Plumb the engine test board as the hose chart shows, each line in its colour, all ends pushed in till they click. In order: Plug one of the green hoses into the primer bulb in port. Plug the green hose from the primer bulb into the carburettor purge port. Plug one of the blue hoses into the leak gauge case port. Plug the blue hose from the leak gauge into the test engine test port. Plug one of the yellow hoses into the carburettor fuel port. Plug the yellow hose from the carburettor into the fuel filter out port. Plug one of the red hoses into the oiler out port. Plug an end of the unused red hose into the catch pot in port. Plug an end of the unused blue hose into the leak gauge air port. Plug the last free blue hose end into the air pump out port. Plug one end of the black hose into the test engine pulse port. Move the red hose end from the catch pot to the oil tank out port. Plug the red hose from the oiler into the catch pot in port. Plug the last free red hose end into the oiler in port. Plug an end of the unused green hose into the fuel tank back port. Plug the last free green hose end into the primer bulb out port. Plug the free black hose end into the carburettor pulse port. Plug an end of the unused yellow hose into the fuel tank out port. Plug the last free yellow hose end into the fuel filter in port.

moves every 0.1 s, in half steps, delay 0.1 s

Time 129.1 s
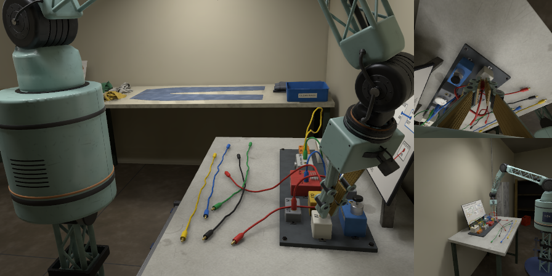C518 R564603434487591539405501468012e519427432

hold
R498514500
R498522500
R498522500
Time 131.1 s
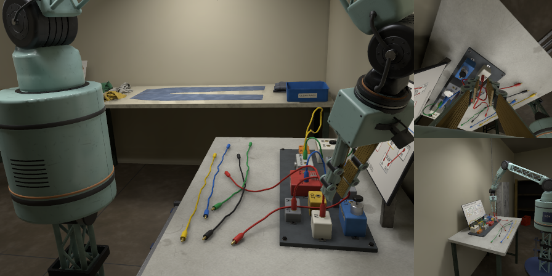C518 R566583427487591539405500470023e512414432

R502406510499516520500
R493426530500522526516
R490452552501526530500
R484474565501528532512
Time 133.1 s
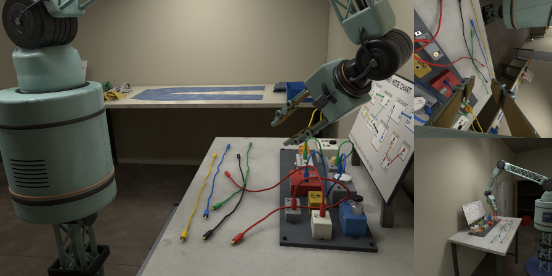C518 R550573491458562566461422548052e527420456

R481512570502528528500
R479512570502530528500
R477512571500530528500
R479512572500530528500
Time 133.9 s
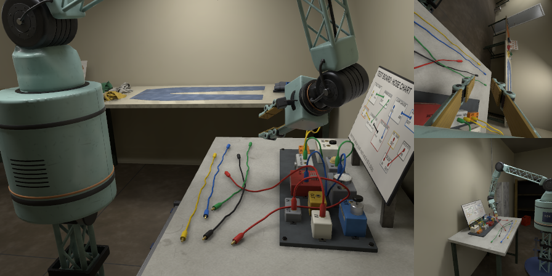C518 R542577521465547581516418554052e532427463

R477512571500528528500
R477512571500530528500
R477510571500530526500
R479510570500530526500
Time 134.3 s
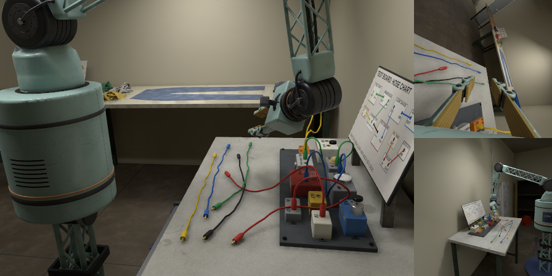C518 R537580536474541587543424549052e535430468

R477510573498528529500
R477512573498528529500
R477512573498528529500
R477510571500530528500
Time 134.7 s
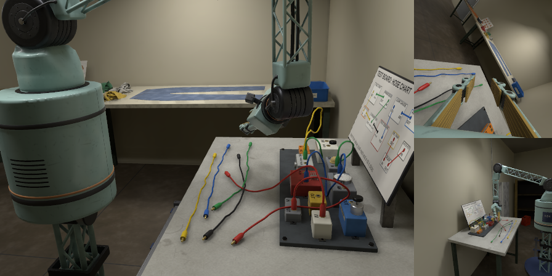C518 R532582551483537591566436539052e537432476

R477510571500530526500
R477510571498530527500
R477510573498528527500
R477510573498528529500
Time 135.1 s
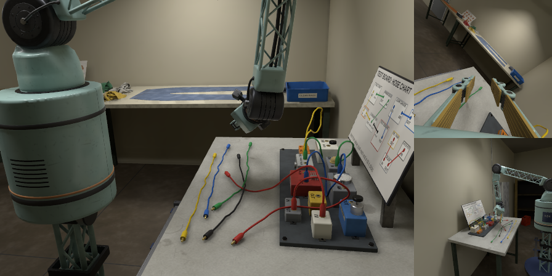C518 R528584566495536593584451524052e540435486

R475510573500528528500
R475510573500528528500
R475512573498528527500
R477516573498528529500
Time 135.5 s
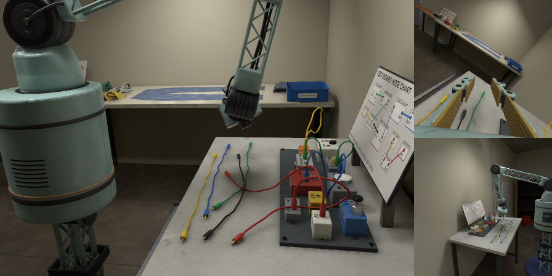C518 R523586581506537593595470506052e542439502

R477522571498530529500
R478534564500530526500
R481544558500528524500
R484552551500524522500
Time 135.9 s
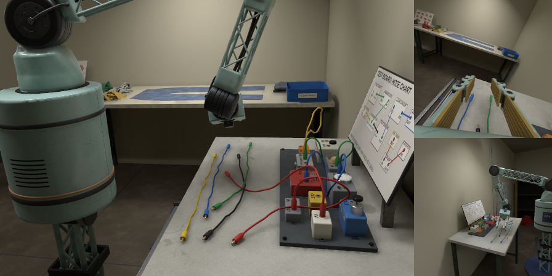C518 R519592595516540590599490487052e544447523

R487556543499518518500
R489558532500514512500
R493554521
R494548515500504502500
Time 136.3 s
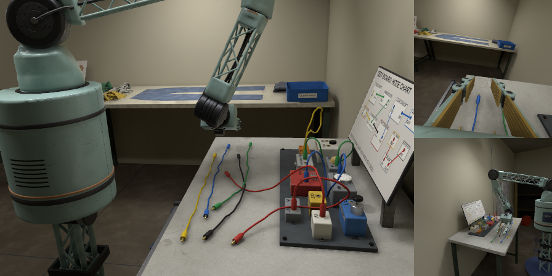C518 R517604602521542589597500477052e545460537

R497538509
R497528507
R499514504
hold
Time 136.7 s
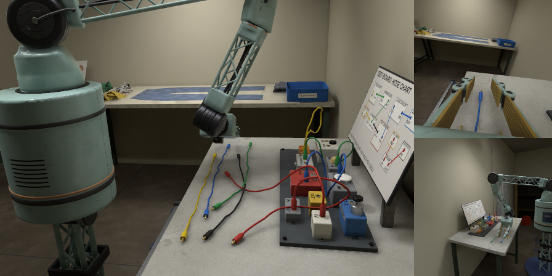C518 R516610603521541589597500477052e545467539

hold
R500500500
hold
hold
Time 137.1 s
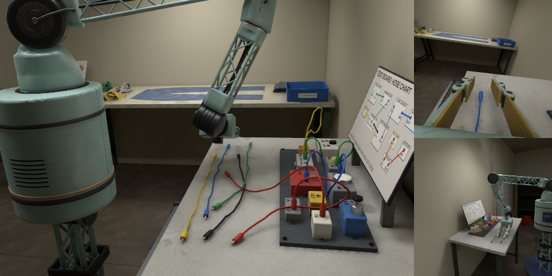C518 R516610603521542588597500477052e545467540

R500508498500500500470
R499516496
R499530494
R499536492
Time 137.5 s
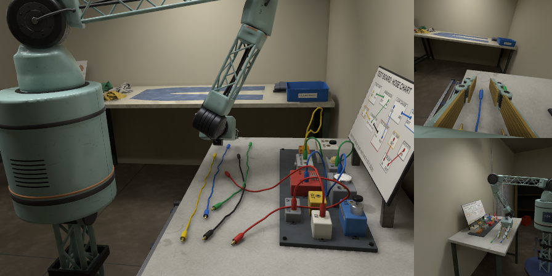C518 R516613603521542588597500477028e546470539

R499538494
R499530496
R500522498
R500516498
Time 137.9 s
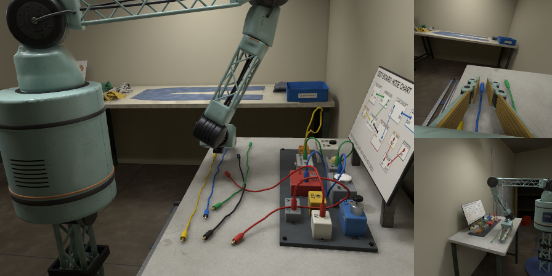C518 R516619602521541589597500477022e547477538

hold
R500502500
R500500500498500500478
hold
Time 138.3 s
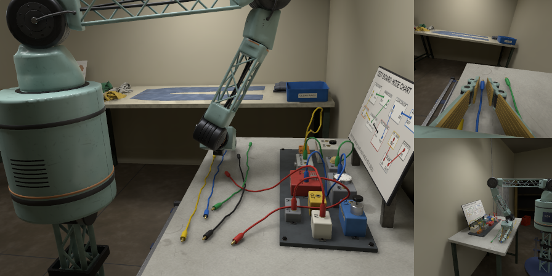C518 R516620602521542588597500477022e547478538

hold
hold
hold
hold
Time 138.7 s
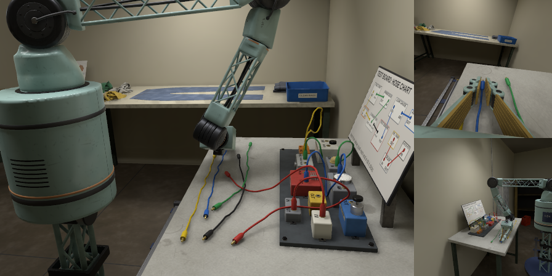C518 R516620602521542588597500477012e547478538

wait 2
R500490500
R500478500
R500458498500498498500
R501442496499494494500
R504428487498486486500
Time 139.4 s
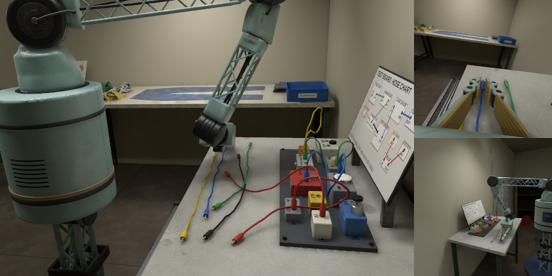C518 R516614602521542588597499477012e546469537

R504422477497478480500
R506426465496472476500
R509436452496468474500
R513448439496468474500
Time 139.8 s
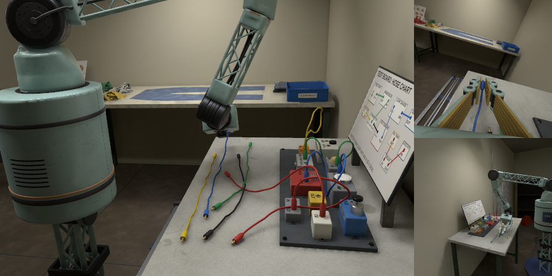C518 R517599596515543589598483491012e544450525

R515458431496468474500
R517466426494468475500
R516470424494470473500
R516472423492470473500
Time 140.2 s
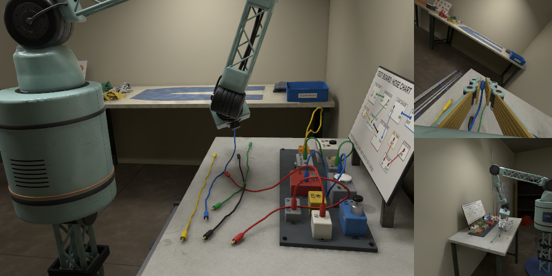C518 R520590582505544590593465512012e542437505

R516472423492470473500
R516474423492470473500
R516474424492470473500
R516474424492470473500
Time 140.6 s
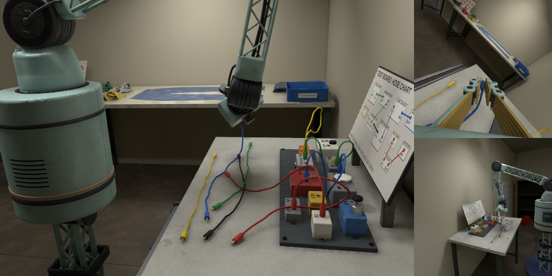C518 R523585566496548588579448532012e536425490

R516474423492470475500
R516474423492470473500
R516472423492470473500
R516472424492470473500
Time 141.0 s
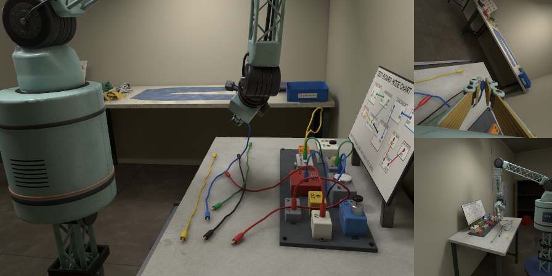C518 R526579551489553584560436549012e529414480

R518474424492470473500
R516474424492470473500
R518474424492470473500
R520476424492470473500
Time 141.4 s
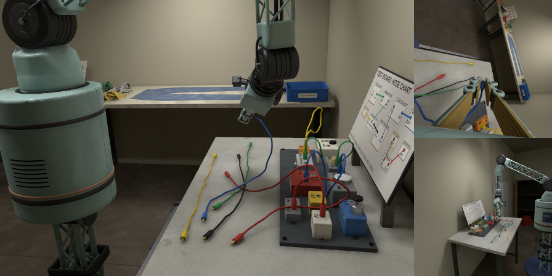C518 R529573535484560578535429561012e522404473

R526478423492470473500
R533480426492470475500
R537484427492470473500
R544490432492470473500
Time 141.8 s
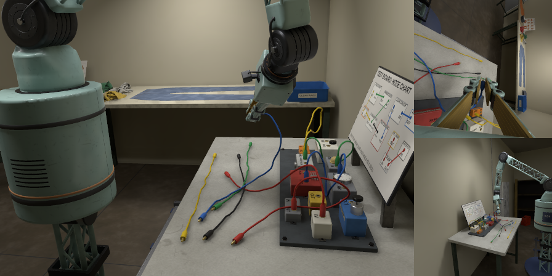C518 R534568520481567572508428569012e517398468

R548492434492470473500
R555492437492472473500
R557496438491472471500
R559498440491472471500
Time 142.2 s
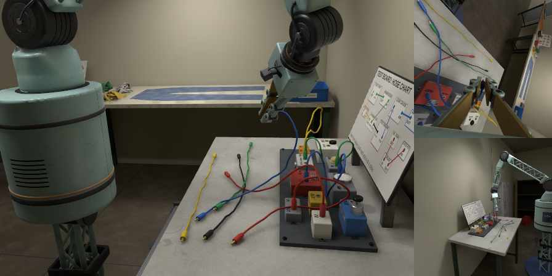C518 R544566507480574565480432571012e514396466

R559498440491472471500
R562498442491472471500
R562498442493472469500
R560500442493474469500
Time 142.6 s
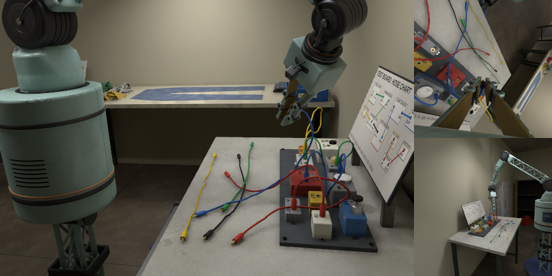C518 R556565495482580558453442566012e514396464

R559500440491474471500
R559498440491472471500
R562498442491472471500
R560500442491472469500
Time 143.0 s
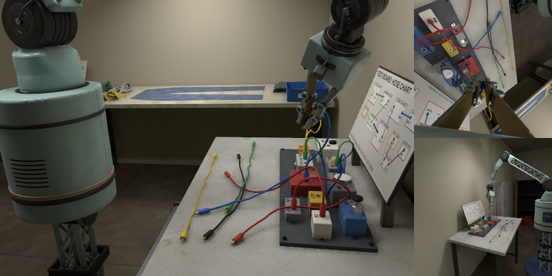C518 R568564483488585551430456557012e513396461

R559504440491474469500
R558514442493474469500
R556528444493472471500
R548548456491472469500
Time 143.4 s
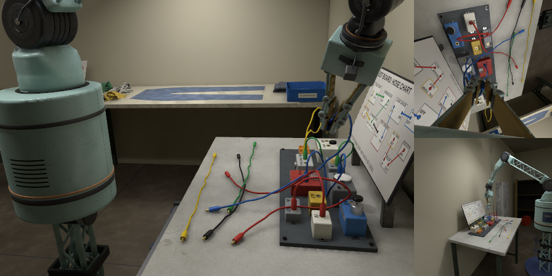C518 R580566471496589546413474542012e514400457

R535564466491474469500
R521574478491476471500
R512578486494480475500
R505578493495486481500
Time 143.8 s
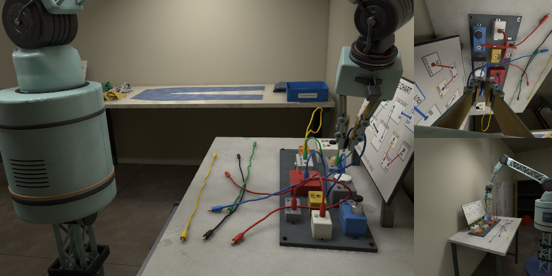C518 R586578465504590543404492525012e518408454

R502570498496492486500
R500558500
R500546500
R500538500
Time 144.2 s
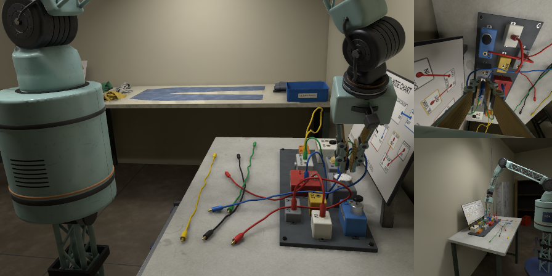C518 R586592465508591542402500520012e522415452

R500534498
R500528498
R500524500
R500518500
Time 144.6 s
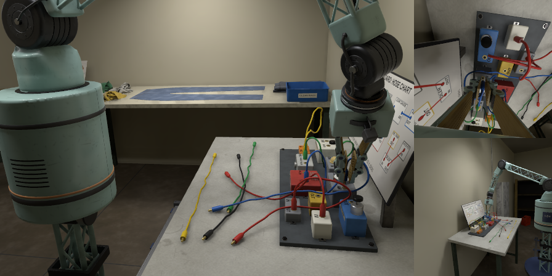C518 R586598465508591541402500520012e525420451

R500516500
R500510500
hold
hold
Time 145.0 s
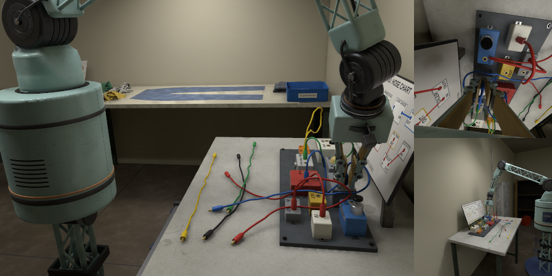C518 R586600465509591542402500520012e525421450

hold
hold
R498516500
R498524500
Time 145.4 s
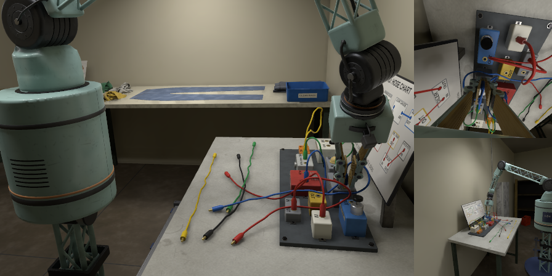C518 R586600465509591541402500520012e525421450

R500522500
hold
R498516502496500501500
hold
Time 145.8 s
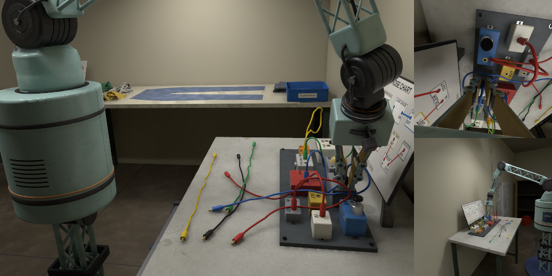C518 R586602465509590543402500520012e526423450

hold
R500512500
R500516500
R498518500
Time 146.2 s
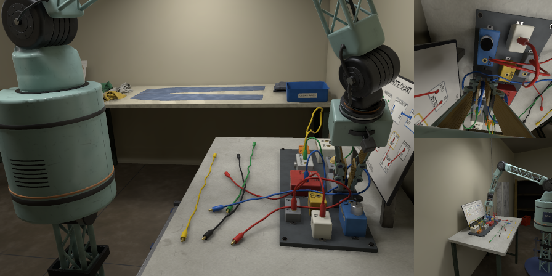C518 R586603465508591542402500520012e526423450

hold
hold
R500508502492500503500
R499500504486500504500
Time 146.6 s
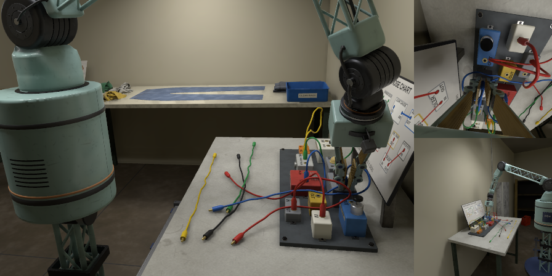C518 R586603465509590542402500520012e526423450

R499498506482500503500
R499500506484500501500
R501508504492498501500
R500518502
